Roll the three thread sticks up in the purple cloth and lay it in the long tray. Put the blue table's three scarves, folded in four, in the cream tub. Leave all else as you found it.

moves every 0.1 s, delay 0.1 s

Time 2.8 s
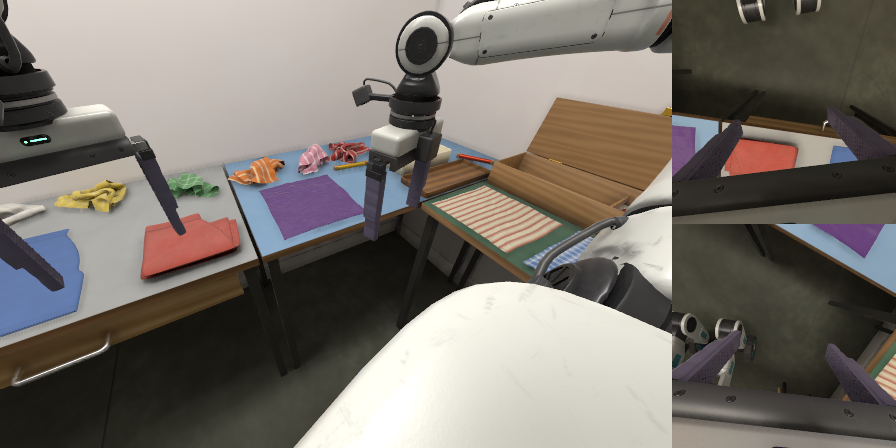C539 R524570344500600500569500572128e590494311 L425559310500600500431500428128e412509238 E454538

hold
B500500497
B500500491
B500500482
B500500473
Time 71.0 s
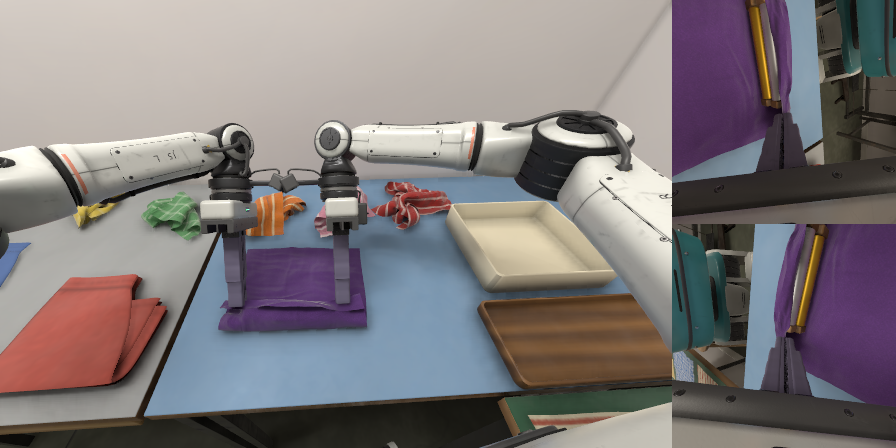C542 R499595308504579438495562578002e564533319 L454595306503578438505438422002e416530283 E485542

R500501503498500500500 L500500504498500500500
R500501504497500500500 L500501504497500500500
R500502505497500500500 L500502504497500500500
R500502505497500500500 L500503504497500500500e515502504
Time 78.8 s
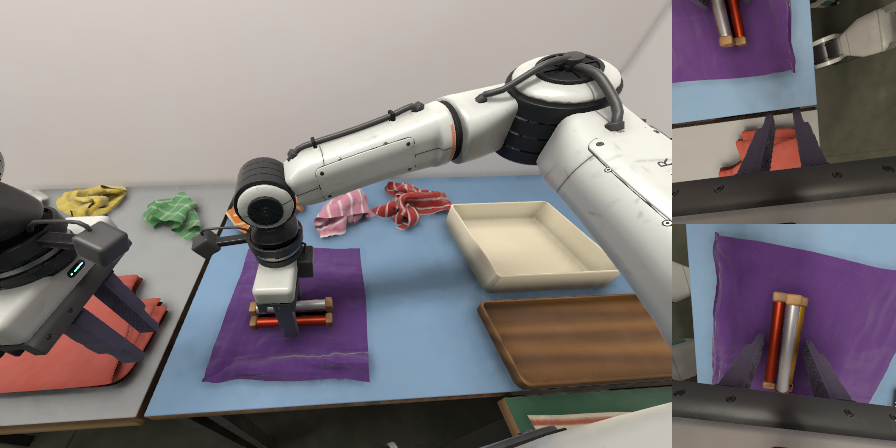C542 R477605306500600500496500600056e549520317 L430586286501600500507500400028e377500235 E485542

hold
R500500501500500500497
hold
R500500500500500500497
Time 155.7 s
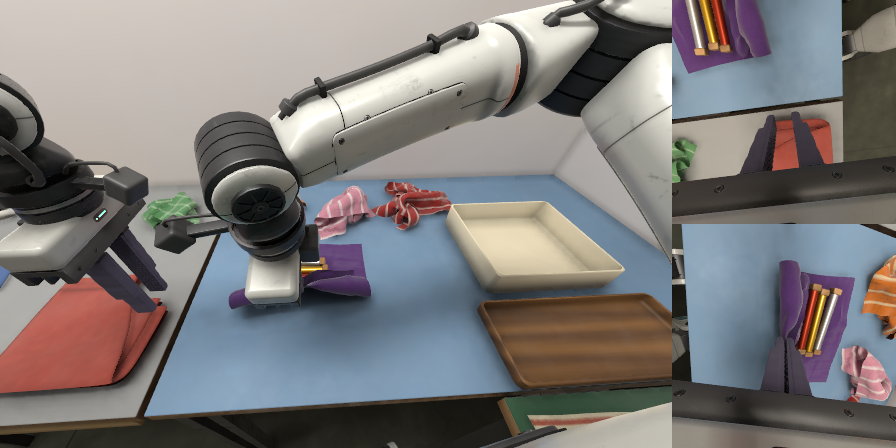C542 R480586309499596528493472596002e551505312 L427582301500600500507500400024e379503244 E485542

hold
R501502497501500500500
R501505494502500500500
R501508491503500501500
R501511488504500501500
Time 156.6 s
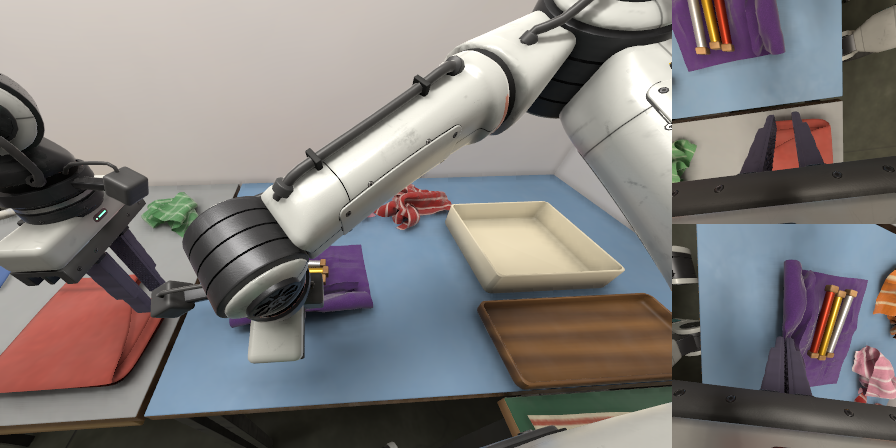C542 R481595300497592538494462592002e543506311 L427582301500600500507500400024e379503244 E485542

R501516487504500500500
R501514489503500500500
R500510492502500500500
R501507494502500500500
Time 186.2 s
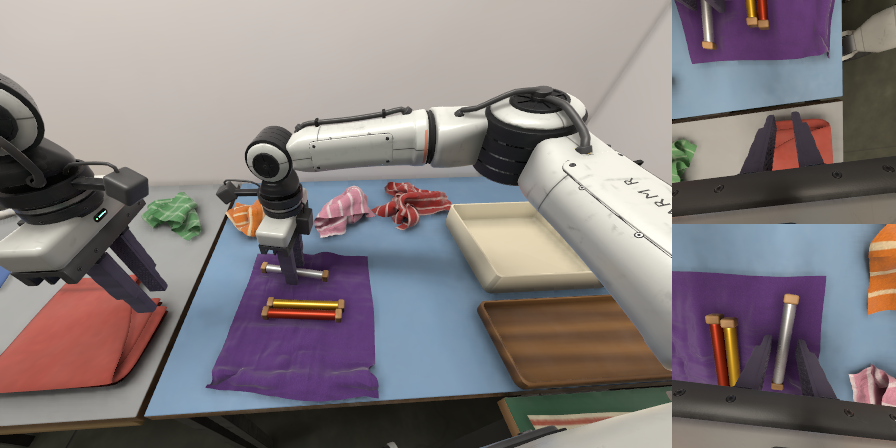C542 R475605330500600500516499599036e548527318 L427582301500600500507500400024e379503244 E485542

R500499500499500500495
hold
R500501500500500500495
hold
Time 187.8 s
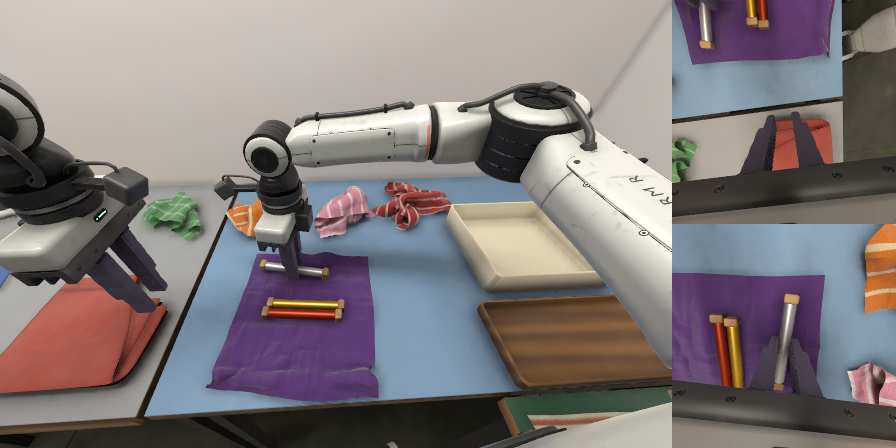C542 R475602330500600500516500599017e549525318 L427582301500600500507500400024e379503244 E485542

R503487492500498501500
R504492487500497500500e506492499
R506497483500497500500e506493499
R506498482500497500500
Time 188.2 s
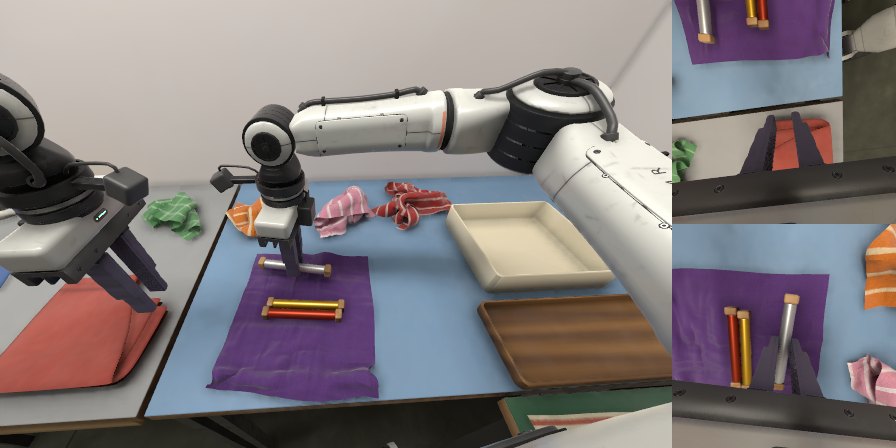C542 R477597325500600500512500599017e552522318 L427582301500600500507500400024e379503244 E485542

R506498482500497500500
R506499481500497500500
R506500481499496500500
R506500482499496500500
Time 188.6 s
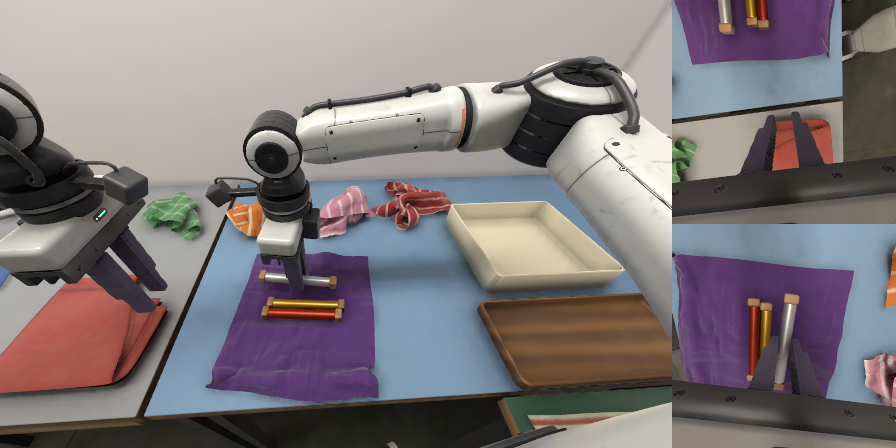C542 R479596318499600501508499600017e554521318 L427582301500600500507500400024e379503244 E485542

R506501482500497499500
R504504486500498499500
R503507490
R502508494
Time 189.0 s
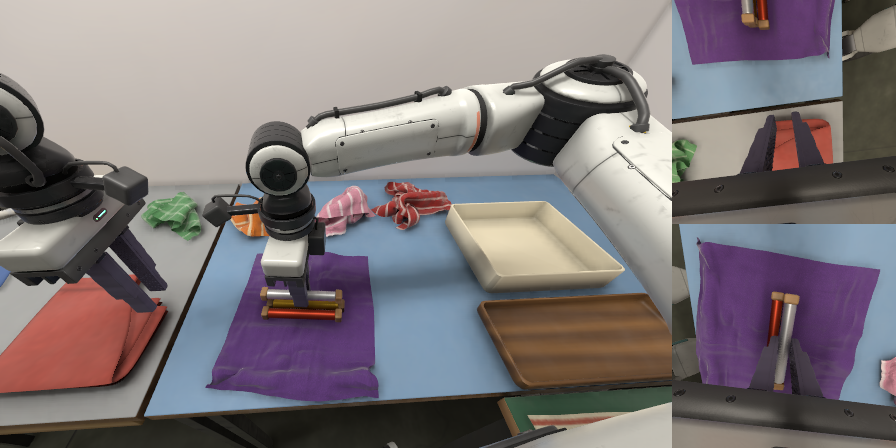C542 R482598310500600501503499600017e556521318 L427582301500600500507500400024e379503244 E485542

R501507497
hold
hold
hold
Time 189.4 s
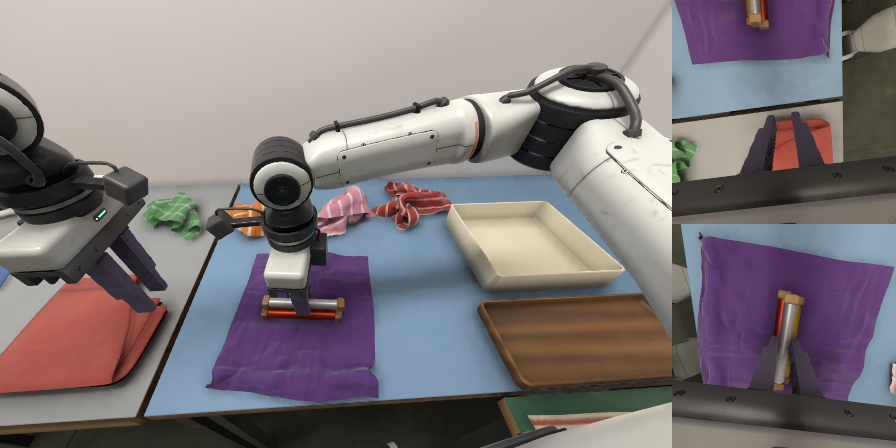C542 R482600309500600500503500600017e556522318 L427582301500600500507500400024e379503244 E485542

R500500501500500501510
R500500501500500501509e501496499
R500500500e499496499
hold
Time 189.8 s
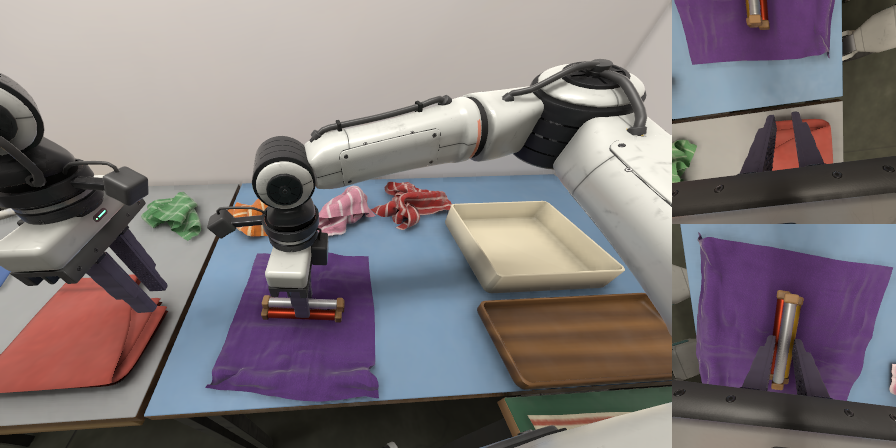C542 R482600309499600500503500600027e556521318 L427582301500600500507500400024e379503244 E485542

hold
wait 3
R500494500500500500492 L500500500500500500495
R501487500 L500500501
R503483503500500499500 L502501504
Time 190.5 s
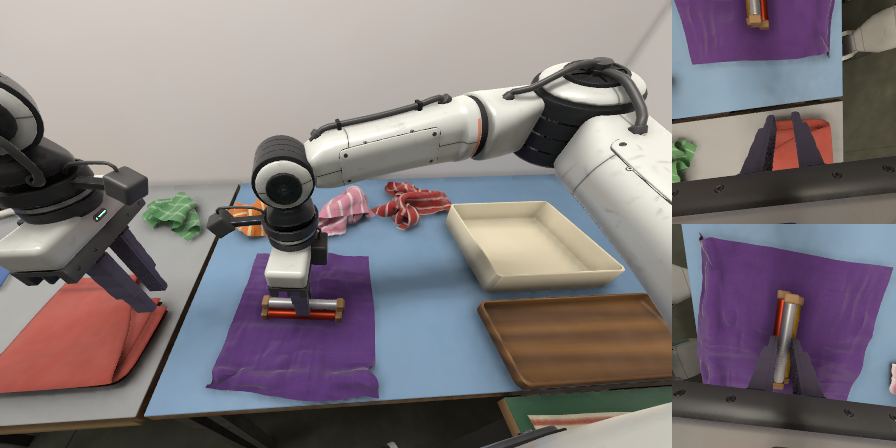C542 R482598309499600500503500600018e557520317 L427582301500600500507500400024e379503244 E485542

R506483508 L505502508
R514487516 L509504517500501500500
R520493523 L514506526500502500500
R524498528 L517508532500502500500
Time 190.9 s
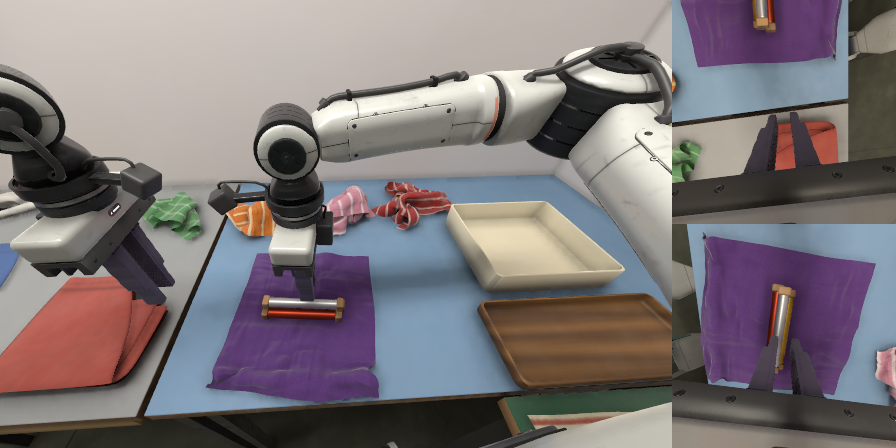C542 R487592314500600500503500600018e563518317 L430583307500600500506500400019e384503252 E485542

R525500530 L518508533501502500500
R525501530e522502497 L518508533501502500500
R524502528e519503497 L519509533501502500500
R520505524e516503497 L520513530501502500500
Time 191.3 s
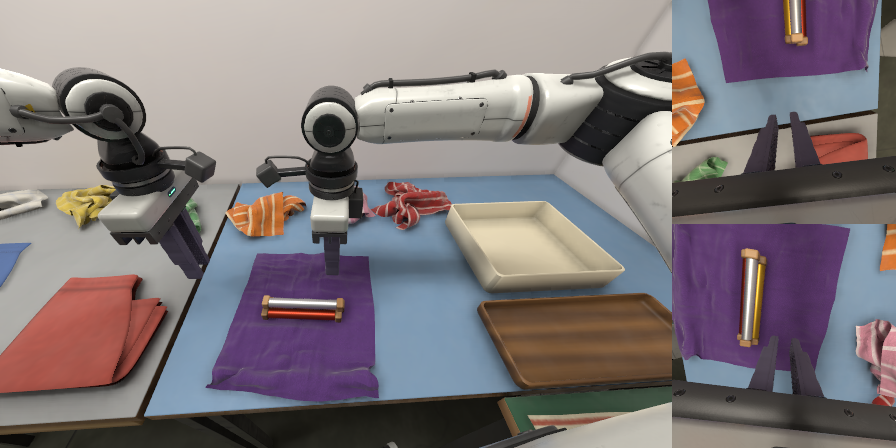C542 R496592325500600500503500600018e571520316 L437586319500600499503499400019e392505261 E485542

R517510519 L522516527501502500500
R512512515 L524518525501502500500
R509514512 L525519522501502500500
R507513510 L522518519501502500500
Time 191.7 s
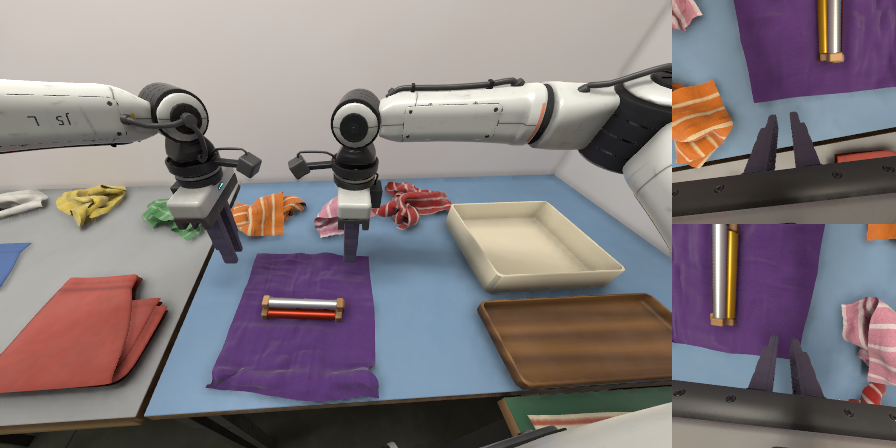C542 R504595334500600500503500600018e576522315 L447593332500600500500500400019e403511273 E485542

R506511508 L519516517501502500500
R505509506 L515512513e519508511
R503506505 L511508509e514504507
L505504505
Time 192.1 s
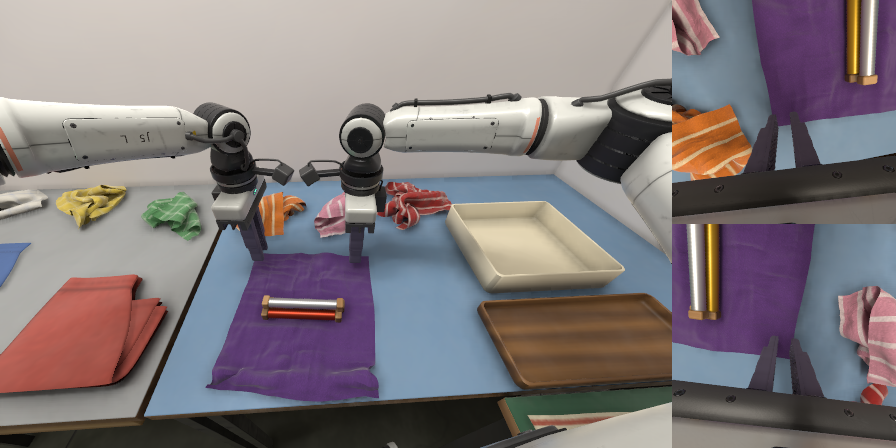C542 R507601338500600500503500600018e578525315 L456600339500600500497500400019e413516280 E485542

R501501500
hold
R500500500
hold
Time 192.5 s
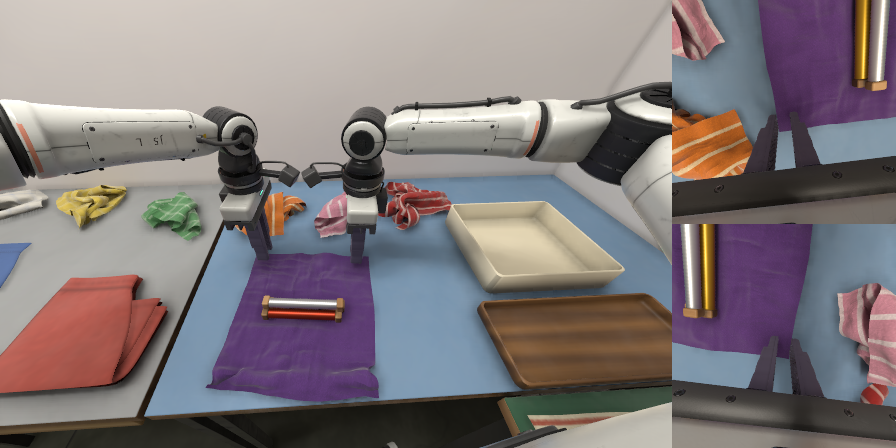C542 R507601339500600500503500600018e578526316 L457601341500600500497500400019e415517280 E485542

R500501500 L500501499
R500502499 L500502498500501500500
R500504499 L499504498
R500505499 L499505498
R500506499 L500506498
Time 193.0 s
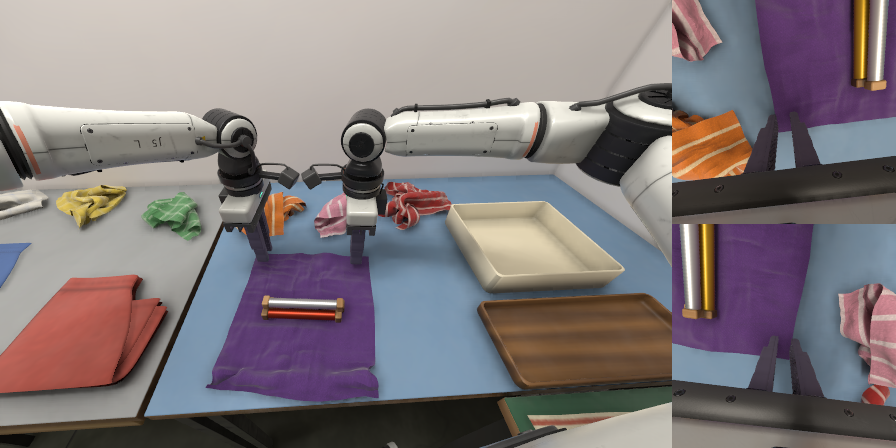C542 R507603339500600500503500600018e578526316 L457603340500600500497500400019e414518280 E485542

R500506499 L500506499
R500505499 L500505499499500500500
R500503499 L500503499
L500501500
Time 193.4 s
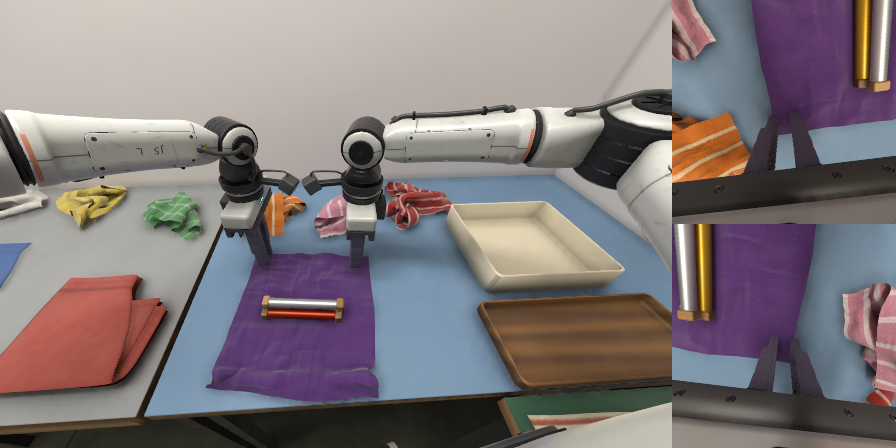C542 R507605338500600500503500600018e578527316 L457605339500600500496500400019e414519281 E485542

hold
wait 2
R500501500
L500501500
R500502500 L500502500
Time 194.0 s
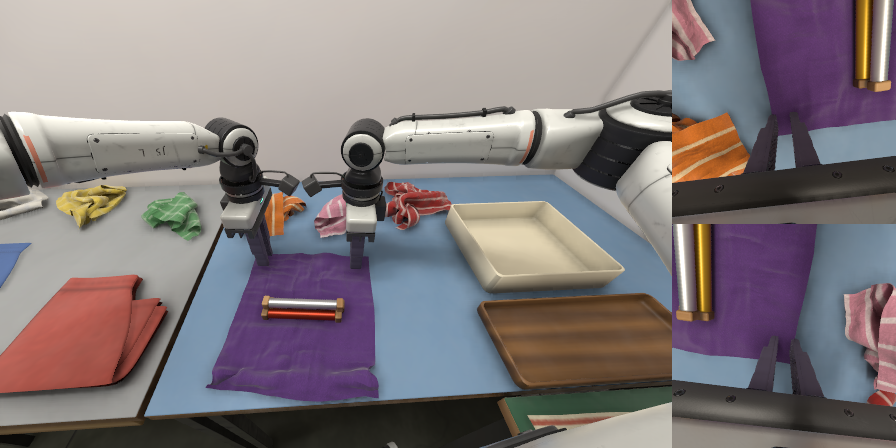C542 R507605338500600500503500600018e578527316 L457605339500600500496500400019e414519281 E485542

L500502500
R500501500
R500502500 L500501500
L500502500
hold
hold
R500502500500500500497 L500502500500500500497
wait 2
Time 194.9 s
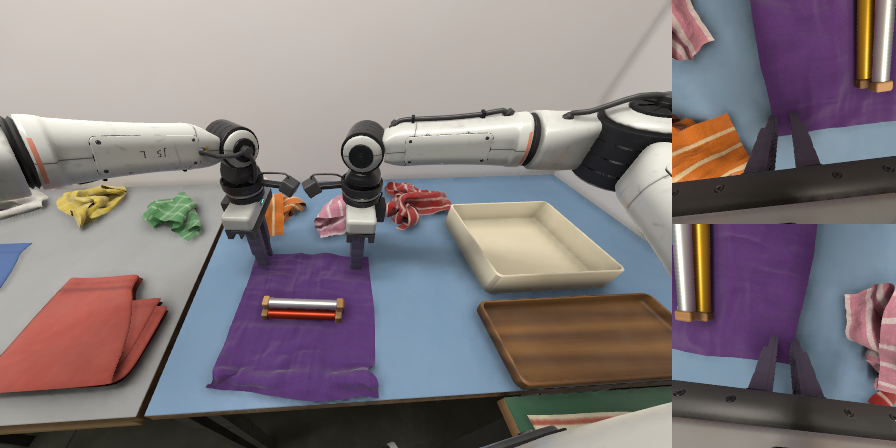C542 R507606338500600500503500600018e578528316 L457606340500600500496500400019e414519281 E485542

hold
R500503500500500500497 L500503500500500500497
hold
R500502500499500500497 L500502499499500500497
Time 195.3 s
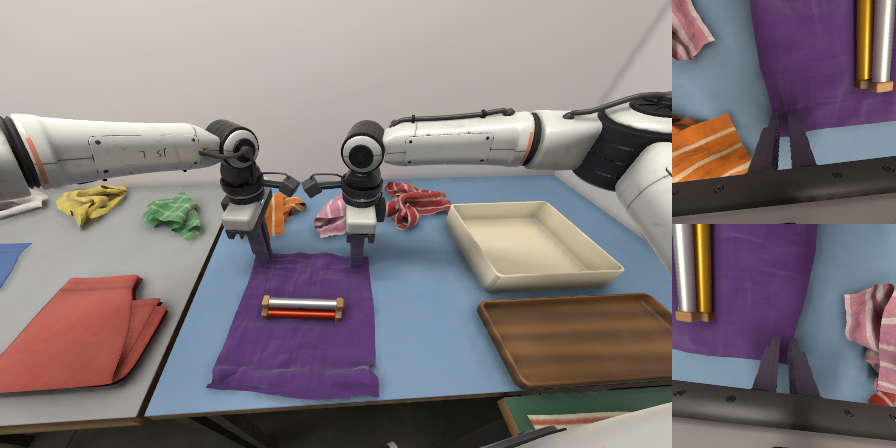C542 R507606338500600501503499600013e578528316 L457606340500600500496500400013e414519281 E485542

hold
R500503500500500500497 L500503500500500500497
hold
R500502500500500500497 L499503500500500500497
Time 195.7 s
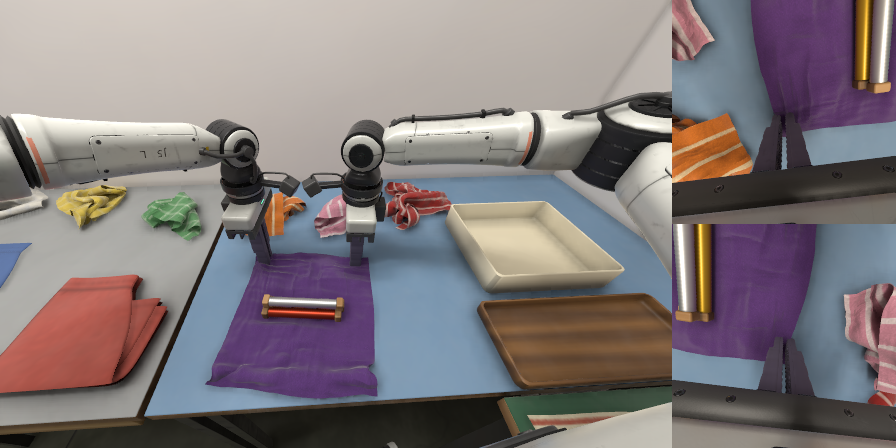C542 R507606338500600501503499600005e578528316 L457606340500600500497500400007e414519281 E485542

hold
R500503500
L499502499
hold
L499503500
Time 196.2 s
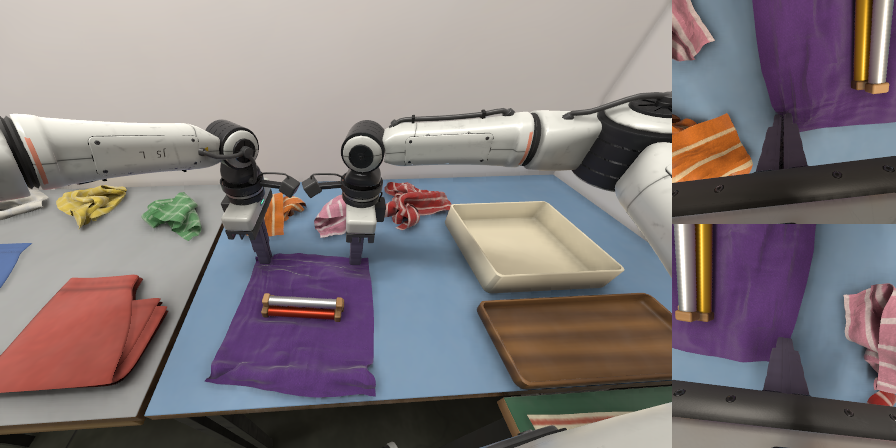C542 R507606338500600501503499600000e578528316 L457606340500600500496500400002e414519281 E485542

R501502500
hold
R500503500
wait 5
R500500498499500500500
R501498496
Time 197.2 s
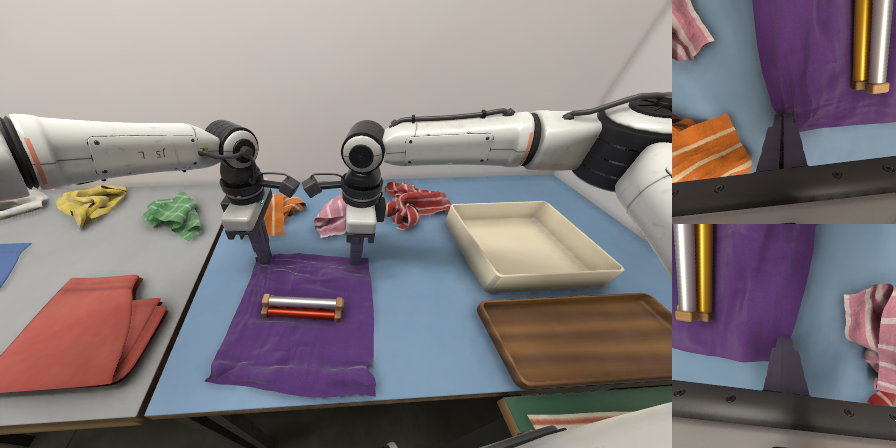C542 R507606338500600500503500600000e578528316 L457606340500600500496500400002e414519281 E485542

R500497497
R500496497
R500497498
hold
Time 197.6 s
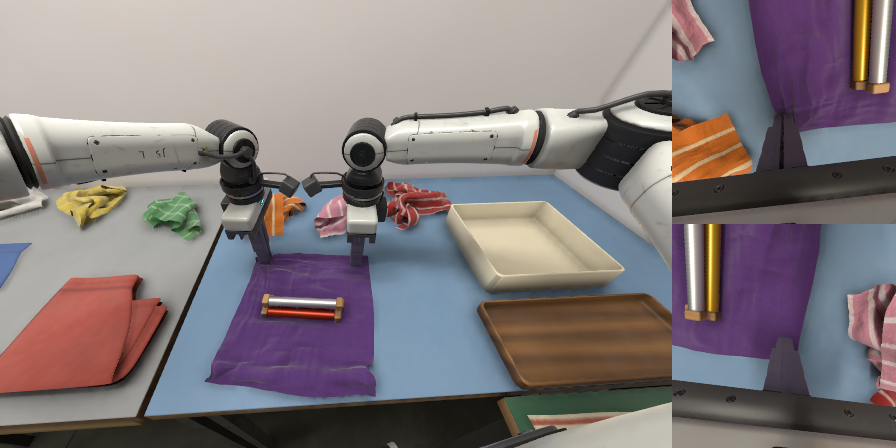C542 R507604337500600500503500600000e578527316 L457606340500600500496500400002e414519281 E485542

hold
R500500499500500500527
R499500498
R499500497
R499500497
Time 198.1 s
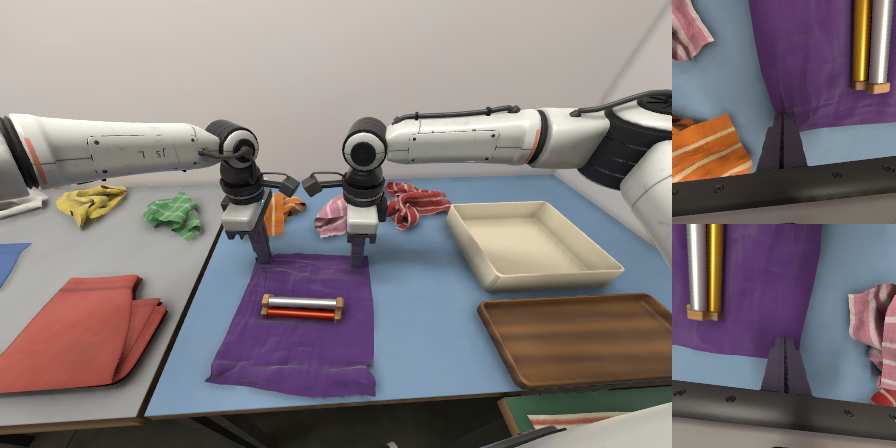C542 R507604336500600500503500600012e579527316 L457606340500600500496500400002e414519281 E485542

R500501497
R500502498
R500503499
R499503499
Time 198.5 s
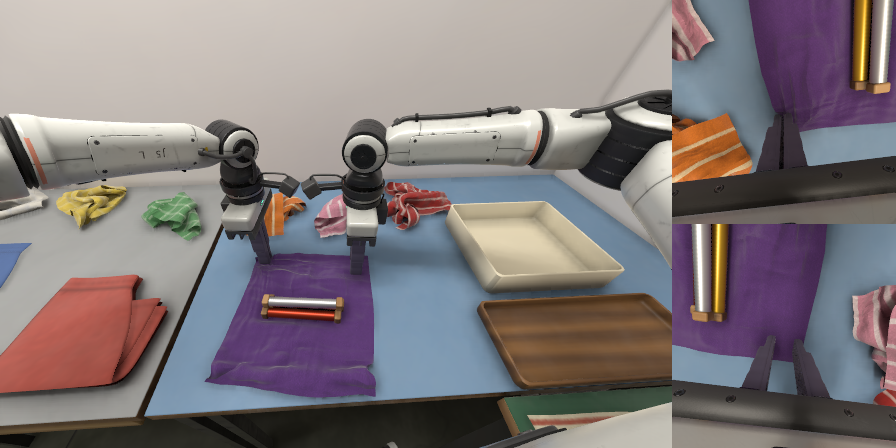C542 R507604335500600500503500600027e579527316 L457606340500600500496500400002e414519281 E485542

hold
R500501500
hold
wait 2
R500502501
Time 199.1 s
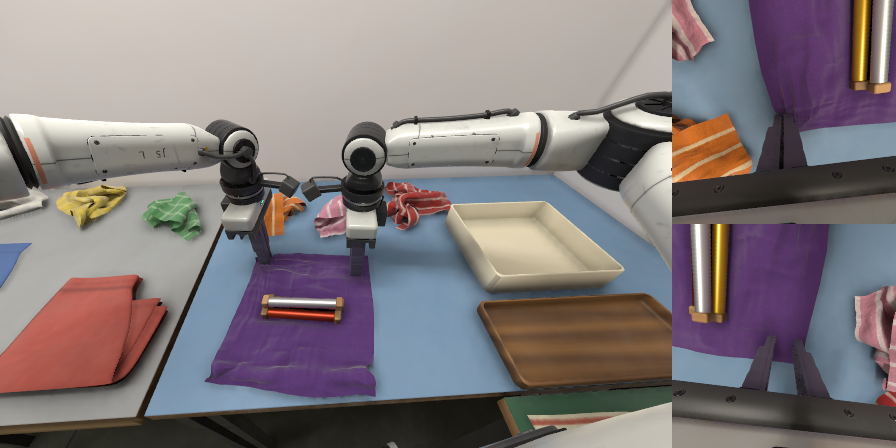C542 R507605334500600500503500600027e579528316 L457606340500600500496500400002e414519281 E485542

hold
R500502500
R500502500
R500502500
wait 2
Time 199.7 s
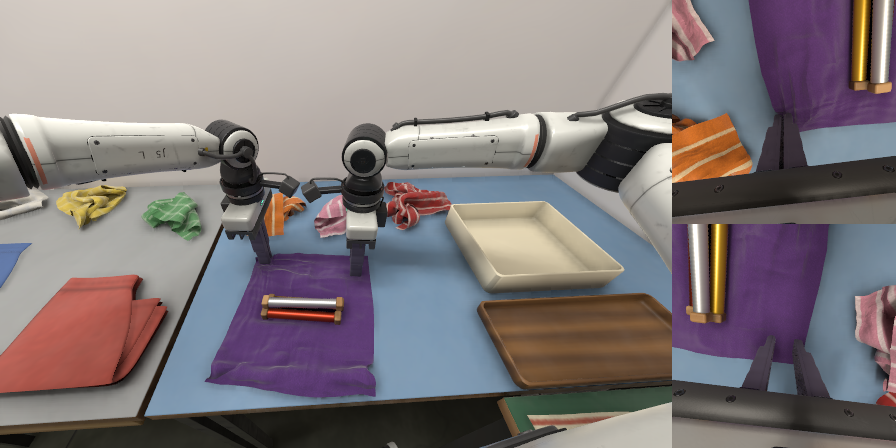C542 R507606335500600500503500600027e579528316 L457606340500600500496500400002e414519281 E485542

R500503500499500500495
hold
hold
hold
R500503500500500500495
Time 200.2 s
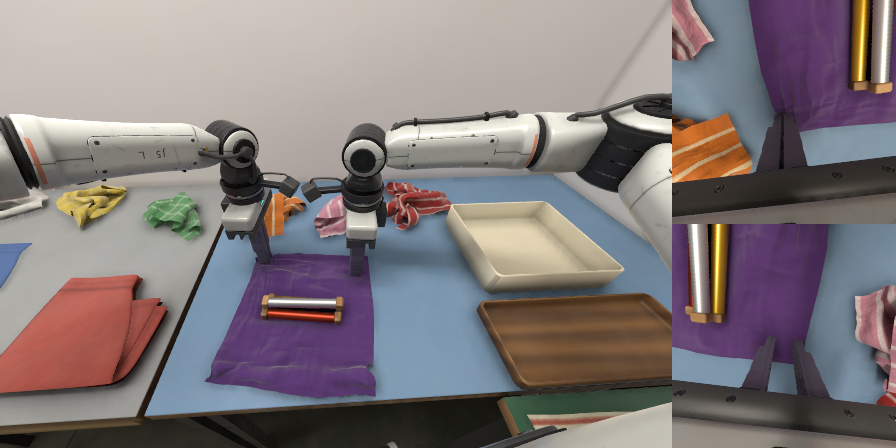C542 R507606335500600500503500600022e579528316 L457606340500600500496500400002e414519281 E485542

hold
R500503499499500500495
hold
R500503499499500500495
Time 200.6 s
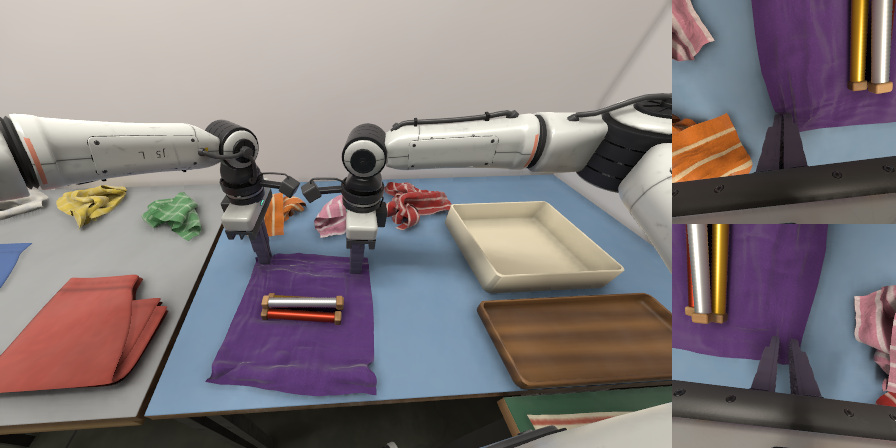C542 R507606335500600500503500600015e579528316 L457606340500600500496500400002e414519281 E485542

hold
R500503499499500500497
hold
R500503500500500500497
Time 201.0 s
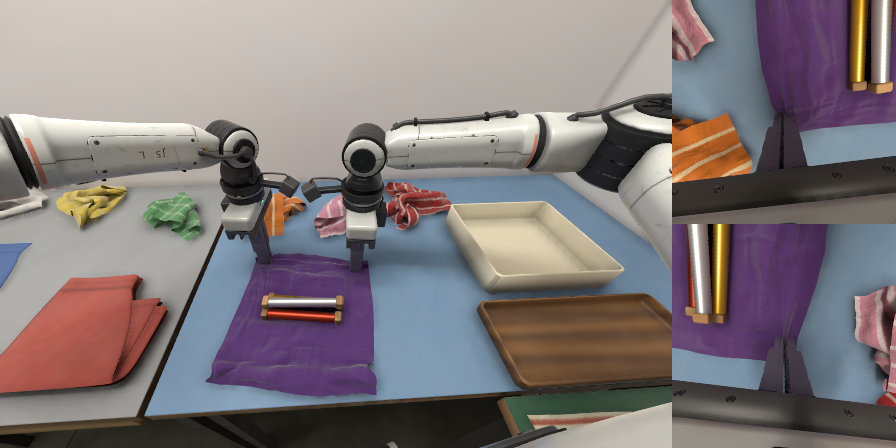C542 R507606335500600500503500600004e579528316 L457606340500600500496500400002e414519281 E485542

hold
hold
hold
hold
R500503500499500500505
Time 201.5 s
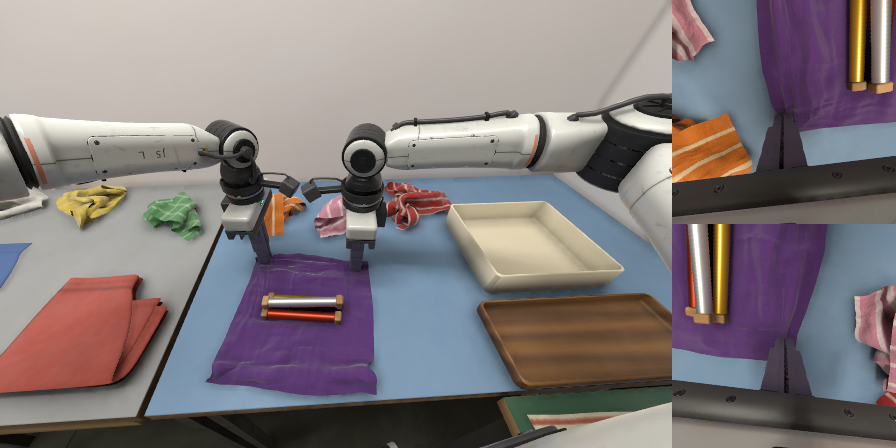C542 R507606335500600500503500600002e579528316 L457606340500600500496500400002e414519281 E485542

hold
hold
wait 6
R500499499 L499500499499500500497
R500496498500500500500 L499496498
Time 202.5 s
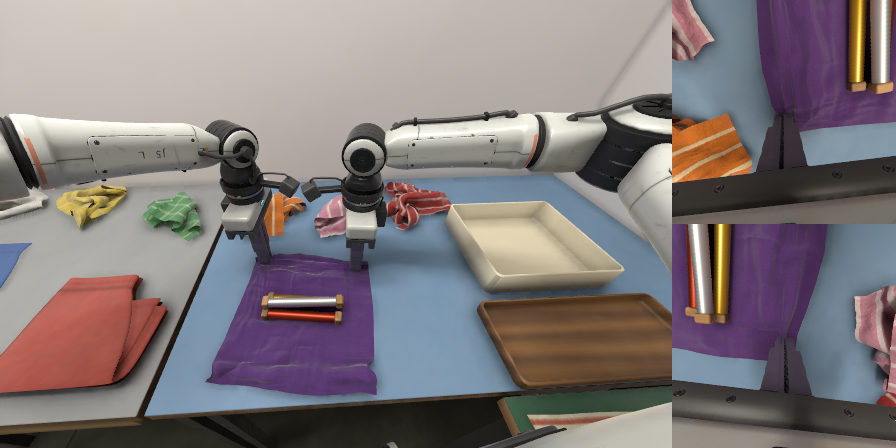C542 R507606335500600500503500600002e579528316 L457606340500600500496500400002e414519281 E485542

R500491497502500499500 L500490497501500500500
R500487495503499499500 L500486495503500500505
R500485494503499500500 L500483493503500500500
R500485493503500500500 L500482492503500499500
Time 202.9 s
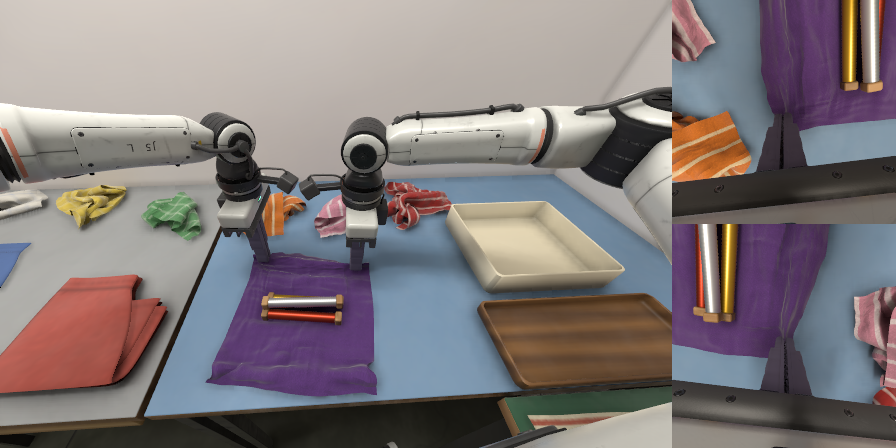C542 R507601333500600503503497600002e580525315 L457601337500600502496502400001e411514278 E485542

R500485491504500500500 L500483490504500499500
R500486489505500500500 L500484488504500500500
R500487488504500499500 L500485486504500500500
R500488488504500499500 L500486485504500500500
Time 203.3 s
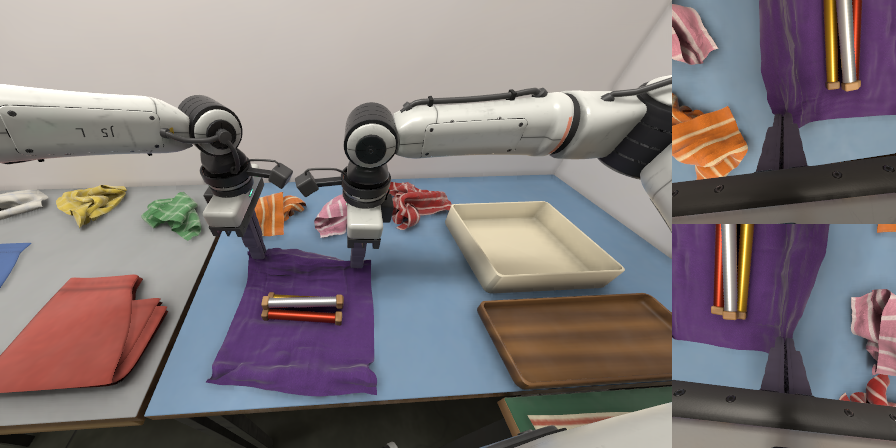C542 R507596329500600509503491600002e581522314 L457594333501600508496508400001e407509274 E485542

R499490487504500500500 L499488485505500500500
R500492486504500500500 L500490484504500500500
R500494485504500500500 L500492482504500499500
R500495484505500500500e497488497 L499493481504500499500
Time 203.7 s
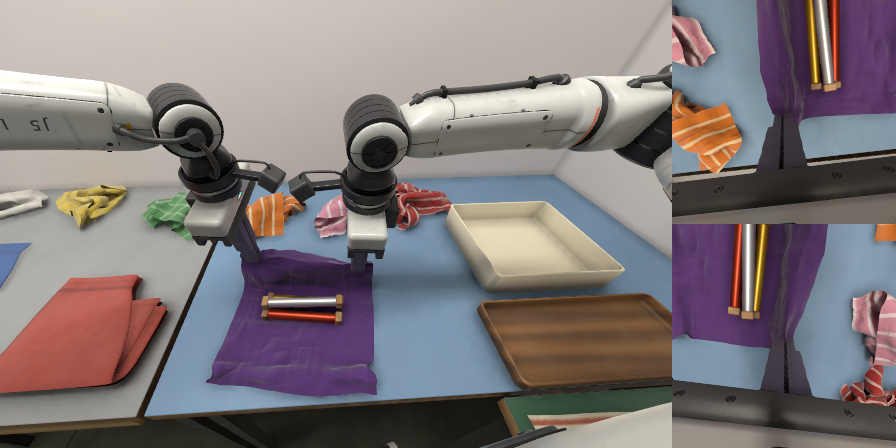C542 R507591323501599515503485599002e581519313 L457589327500599515496515401001e402504268 E485542

R499495483505500499500e496489498 L499494480504500500500e491487485
R500496484504500499500e494493500 L500495481504500500500
R500498484504500500500 L500498481504499500500
R499501483504500500500 L499502481505500500500
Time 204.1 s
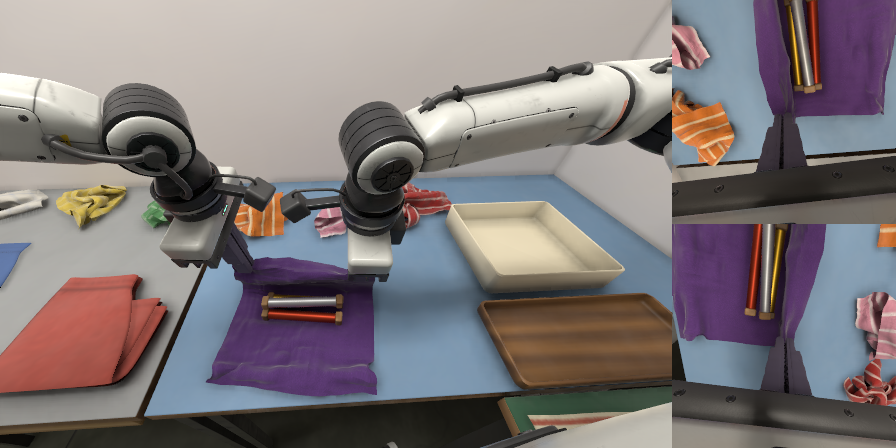C542 R507589316501597523503477597002e580515313 L457586318501597522496522403001e397498261 E485542

R499503483504500500500 L500504481505500500500
R499504484505500500500 L500505482504500500500
R500506484505500499500 L500508482504500500500
R500508484504500499500 L499510483504500500500
